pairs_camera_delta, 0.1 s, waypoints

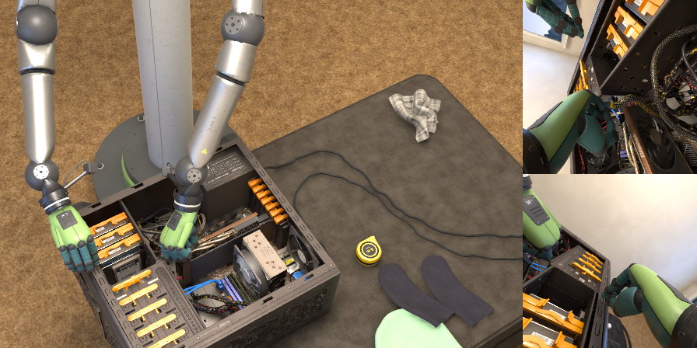R -374 195 1711, 20 82 53, 49 39 -78, 0, tips 11 47 120, 22 48 125, 3 54 126, -13 51 122, -27 53 110. L -170 195 1799, 35 73 59, 72 -61 34, 0, tips 20 -38 105, 20 -51 104, 6 -45 63, -10 -43 56, -22 -42 50. Camera 2211, 5 -57 -82

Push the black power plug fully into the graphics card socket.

R: position x=+0 y=+1 z=+0 thumb thumb_x=+0 thumb_y=-1 thumb_z=+0 index index_x=+1 index_y=-1 index_z=+0 middle middle_x=+0 middle_y=-2 middle_z=-1 ring ring_x=+0 ring_y=+0 ring_z=+0 little little_x=+0 little_y=+0 little_z=+0 | L: position x=+0 y=-1 z=+2 rotation rx=-0.2 ry=+0.1 rz=+0.7 thumb thumb_x=+0 thumb_y=-13 thumb_z=-9 index index_x=+2 index_y=+9 index_z=-6 middle middle_x=+0 middle_y=+0 middle_z=+0 ring ring_x=+0 ring_y=+0 ring_z=+0 little little_x=+1 little_y=+0 little_z=+1
